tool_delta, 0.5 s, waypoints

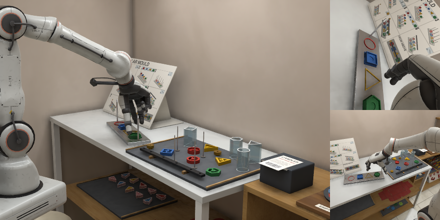R -121 482 1729, 16 99 -4, 17 1 99, 136, tips 21 -16 175, 33 149 177, 8 142 178, -14 57 94, -31 55 85. Base. Camera 1350, 0 24 97, 100 0 0

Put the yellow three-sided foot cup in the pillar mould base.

R498499489500500500495t500508501i501492500m500498500r500500500l501501499 B500499500
